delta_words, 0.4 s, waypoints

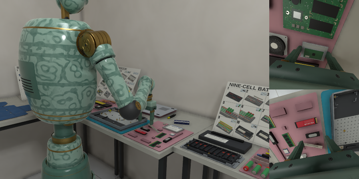R 66 451 1189, 0 100 0, -73 0 69, 72. L -343 483 1645, 1 100 0, -71 0 70, 83. Base. Camera 506, 0 22 97, 100 -1 0

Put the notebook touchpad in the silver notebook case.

R right 1 down 11 near 3 tipaway 0 L right 0 close 10
